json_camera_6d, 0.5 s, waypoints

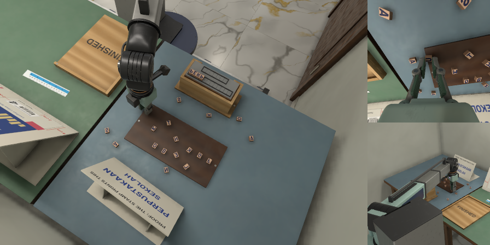R -127 -48 785, -7 37 93, 76 62 -19, 15. Camera 743, 7 -37 -92
{"arm": {"position": [-0.127, -0.048, 0.785], "rotation": [0.643, -0.693, 0.326, 0.762, 0.618, -0.192], "gripper": 0.015}}

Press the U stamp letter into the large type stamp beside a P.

{"arm": {"position": [-0.093, -0.073, 0.754], "rotation": [0.446, -0.819, 0.362, 0.892, 0.438, -0.109], "gripper": 0.000}}
